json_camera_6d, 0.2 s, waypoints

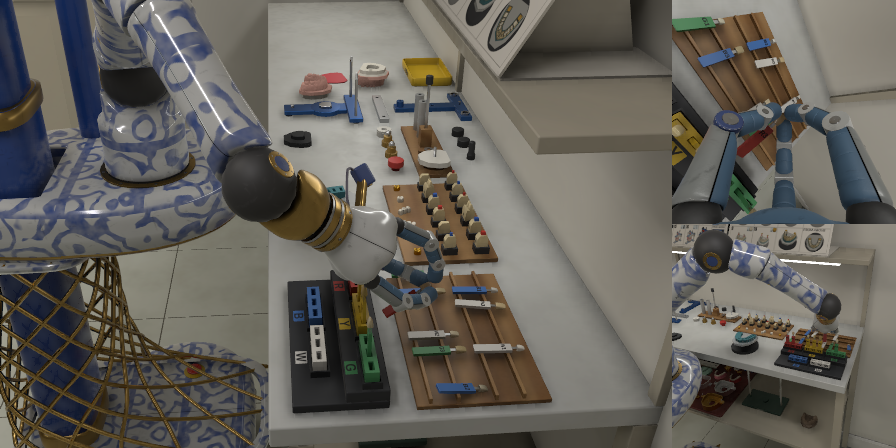R 107 67 844, 73 42 54, 55 12 -83, 8, tips 0 -12 147, 8 5 145, -12 7 147. Base. Camera 596, 0 -86 -52
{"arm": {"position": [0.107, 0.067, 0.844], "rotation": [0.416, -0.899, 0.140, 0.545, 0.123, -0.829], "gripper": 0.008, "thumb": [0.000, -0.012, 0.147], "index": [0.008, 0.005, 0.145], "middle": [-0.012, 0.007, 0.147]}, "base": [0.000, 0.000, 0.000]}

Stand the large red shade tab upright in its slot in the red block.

{"arm": {"position": [0.090, 0.025, 0.859], "rotation": [0.155, -0.988, -0.003, 0.483, 0.078, -0.872], "gripper": 0.000, "thumb": [0.000, -0.009, 0.146], "index": [0.008, 0.005, 0.145], "middle": [-0.009, 0.005, 0.145]}, "base": [0.000, 0.000, 0.000]}
